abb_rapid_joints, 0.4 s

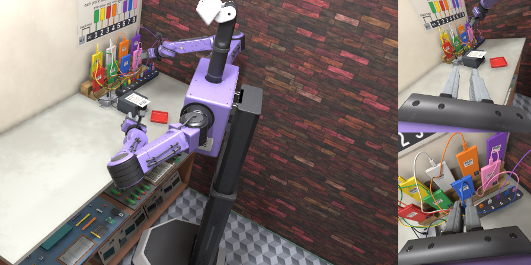R joints 71 110 93 125 16 53 71, 464 -558 230, 70 -42 -57, -57 -81 -10, 11. L joints 83 61 58 139 -73 22 97, 353 -7 216, 35 -92 -17, -87 -25 -43, 24. Torso joints 825. Base. Camera 5 1332 1215, 3 -80 -59, -97 -17 18
T_ROB_R: MoveAbsJ [70.6,110.1,92.7,125.0,15.7,52.8,71.4], vmax, fine, tool0;
T_ROB_R: g_MoveTo 11.5;
T_ROB_L: MoveAbsJ [83.2,60.9,58.0,138.9,-72.5,22.1,97.3], vmax, fine, tool0;
T_ROB_L: g_MoveTo 24.0;
Set_torso [825.2];
Set_base [0.0,0.0,0.0];

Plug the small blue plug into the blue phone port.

T_ROB_R: MoveAbsJ [82.4,100.4,71.5,105.1,-30.0,30.7,109.6], vmax, fine, tool0;
T_ROB_R: g_MoveTo 0.0;
T_ROB_L: MoveAbsJ [83.2,63.5,57.9,139.9,-73.7,20.7,99.5], vmax, fine, tool0;
